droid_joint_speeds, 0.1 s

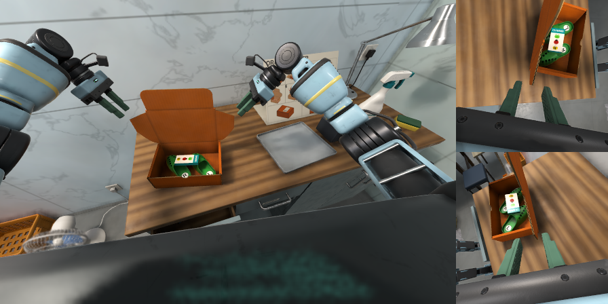R joints 80 28 -49 72 93 -88 -46, 575 -124 246, 3 64 -77, 99 -10 -5, 35. L joints 97 27 -60 33 91 -103 -86, 614 300 253, -7 -43 -90, -99 10 3, 35. Torso joints 506. Base. Head -8 50. Camera 105 -11 573, 64 -9 -77, -14 -99 0

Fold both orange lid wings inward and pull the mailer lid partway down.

[0.03, -0.06, 0.02, -0.21, 0.04, -0.05, -0.24, 0.68, 0.00, -0.01, 0.00, -0.02, 0.00, 0.00, -0.01, 0.68, 0.000, 0.000, 0.000, 0.00, 0.00, 0.00]
